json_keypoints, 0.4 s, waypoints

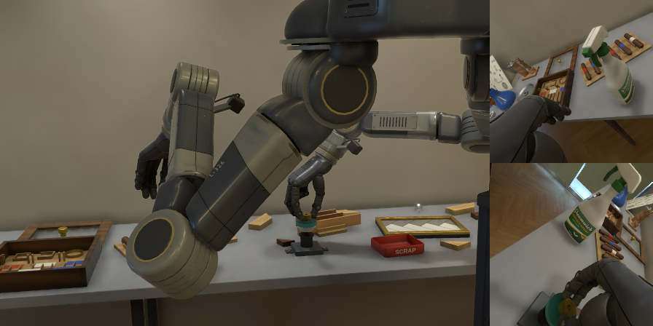R 508 -141 95, 0 0 -100, 39 92 0, 16, tips 15 31 124, 24 62 126, 5 62 125, -10 41 57, -22 41 52. L 428 259 225, 0 0 -100, -100 0 0, 96, tips 15 12 123, 21 -106 124, 4 -106 125, -13 -107 122, -28 -104 102. Base. Camera -469 761 487, 79 -58 -20, -60 -80 -3
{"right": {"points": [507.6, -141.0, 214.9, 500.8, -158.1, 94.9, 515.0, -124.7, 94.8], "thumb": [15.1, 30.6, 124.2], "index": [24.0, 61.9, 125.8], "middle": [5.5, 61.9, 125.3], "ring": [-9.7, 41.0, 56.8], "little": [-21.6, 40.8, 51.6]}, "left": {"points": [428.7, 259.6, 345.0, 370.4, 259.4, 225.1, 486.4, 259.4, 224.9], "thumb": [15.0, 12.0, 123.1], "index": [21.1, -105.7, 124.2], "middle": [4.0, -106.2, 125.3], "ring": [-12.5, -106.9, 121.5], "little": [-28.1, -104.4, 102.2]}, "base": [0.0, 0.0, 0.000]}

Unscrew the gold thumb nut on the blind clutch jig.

{"right": {"points": [509.3, -141.1, 216.2, 513.5, -151.1, 96.2, 505.0, -131.5, 96.2], "thumb": [16.1, 49.7, 118.4], "index": [22.2, 51.5, 122.5], "middle": [5.5, 53.0, 121.3], "ring": [-10.2, 43.5, 55.4], "little": [-21.4, 41.3, 51.0]}, "left": {"points": [428.8, 259.7, 344.9, 370.6, 259.5, 225.0, 486.6, 259.5, 224.9]}, "base": [-0.2, 0.0, 0.000]}
